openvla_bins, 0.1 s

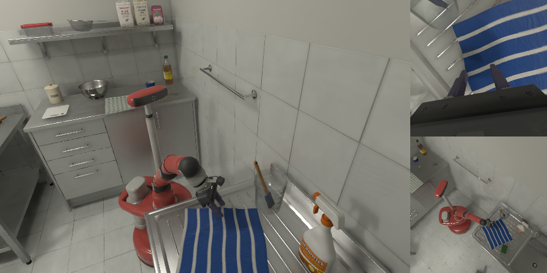R 62 284 899, 54 78 32, -17 48 -86, 51. Camera 1641, -5 -85 -52

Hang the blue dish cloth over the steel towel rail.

128 131 130 129 127 129 120
